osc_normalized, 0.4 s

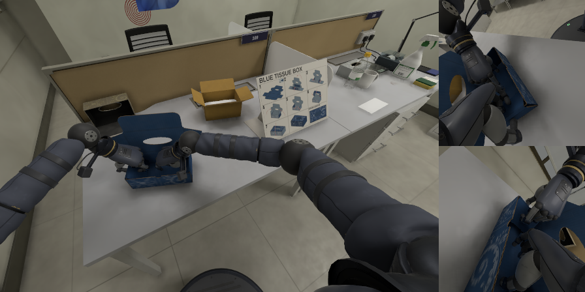R 564 87 16, 21 -4 -98, 24 97 1, 48, tips 11 4 124, 14 90 126, 7 44 73, -10 40 65, -21 39 58. L 560 221 47, 16 22 -96, 5 97 23, 19, tips 16 -22 106, 17 -69 107, 6 -44 72, -10 -40 64, -22 -39 58. Base. Head -12 48. Camera 124 -17 606, 66 -14 -74, -21 -98 0

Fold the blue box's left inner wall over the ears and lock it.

[0.000, 0.000, 0.000, 0.000, 0.000, 0.000, -0.08, 0.000, 0.000, 0.000, 0.000, 0.000, 0.000, 0.000, 0.000, 0.000, 0.000, 0.000, 0.000, 0.000, 0.000, 0.000, 0.008, 0.038, 0.003, 0.306, -0.025, 0.044, 0.73, 0.006, -0.016, 0.000, 0.008, 0.010, 0.002, 0.000, 0.000, -0.006, 0.003, 0.003, -0.010, 0.000, 0.000, 0.000, 0.000, 0.000, 0.000, 0.000, 0.000]
